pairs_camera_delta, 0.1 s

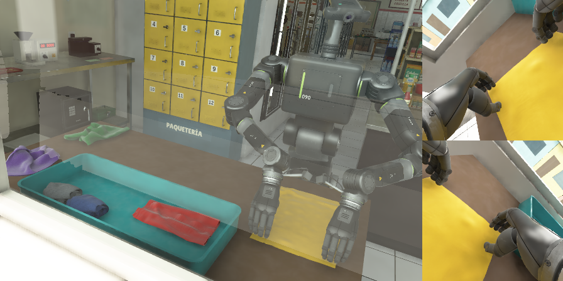R 172 275 1054, -10 93 36, -32 31 -90, 39, tips 15 20 124, 21 74 125, 4 74 125, -12 75 122, -28 76 109. L 345 322 985, -10 93 36, 54 -25 81, 40, tips 15 -20 124, 21 -74 125, 4 -74 126, -12 -75 122, -27 -77 109. Base. Camera 1463, 9 -92 -38

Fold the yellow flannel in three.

R: position x=+0 y=+3 z=+1 grip=+1 thumb thumb_x=+0 thumb_y=+0 thumb_z=+0 index index_x=+0 index_y=+0 index_z=+0 ring ring_x=+0 ring_y=+0 ring_z=+0 little little_x=+0 little_y=+0 little_z=+0 | L: position x=-1 y=+3 z=+2 grip=+1 thumb thumb_x=+0 thumb_y=+0 thumb_z=+0 index index_x=+0 index_y=+0 index_z=+0 middle middle_x=+0 middle_y=+0 middle_z=+0 ring ring_x=+0 ring_y=+0 ring_z=+0 little little_x=+0 little_y=+0 little_z=+0 | base forward=+0 left=+0 turn_left=+0.0
